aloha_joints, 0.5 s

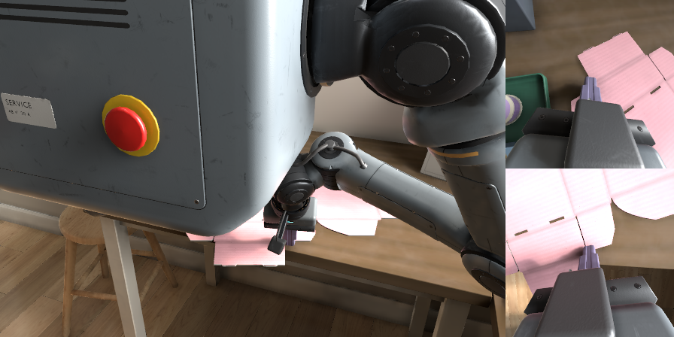R joints 21 30 -59 114 -57 -74 109, 366 -56 737, 42 10 -90, 21 -98 -1, 0. L joints 19 -9 21 74 -22 -51 -20, 665 224 740, 67 -24 -70, -34 -94 0, 0. Torso joints 543. Base. Camera -336 -243 1289, 82 31 -48, 35 -94 -1
[0.329, -0.157, 0.366, 1.289, -0.389, -0.888, -0.354, 0.00, 0.363, 0.516, -1.038, 1.992, -0.989, -1.291, 1.907, 0.00, 0.543, 0.000, 0.000, 0.000]

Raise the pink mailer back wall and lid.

[0.325, -0.172, 0.409, 1.354, -0.432, -0.953, -0.348, 0.00, 0.146, 0.380, -0.704, 2.052, -1.314, -1.404, 1.911, 0.00, 0.542, 0.000, 0.000, 0.000]
